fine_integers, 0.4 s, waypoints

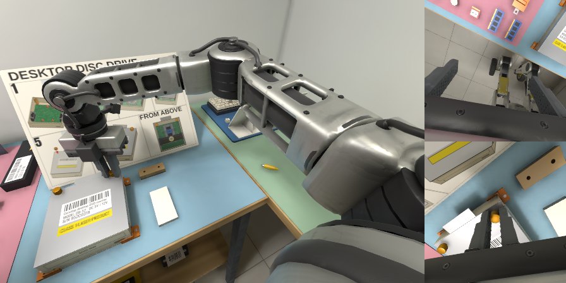R 501 -61 57, 0 0 -100, -58 -81 0, 14. L 371 253 256, 0 0 -100, 0 -100 0, 110. Head -40 38. Camera 106 -55 392, 60 -51 -62, -64 -77 0
50114,-6056,5699,29896,-9651,24,1450,37112,25303,25648,31416,22,15,11000,-6964,6639

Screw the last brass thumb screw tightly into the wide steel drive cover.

50107,-6146,5594,22030,-22397,19,841,37120,25294,25644,31418,50,13,11000,-6944,6642
